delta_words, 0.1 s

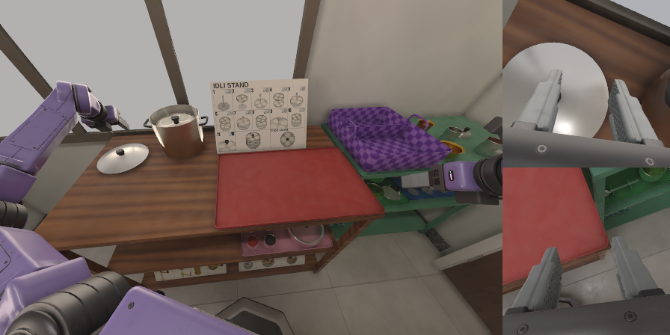R 404 305 255, 5 82 57, 100 0 -9, 54. L -528 360 580, -19 80 56, 95 0 32, 50. Base. Head 17 45. Camera 1285, 0 71 71, 100 0 0

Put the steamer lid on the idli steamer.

R right 0 L left 35 down 41 near 13 tipnear 1 ccw 3 B500500500
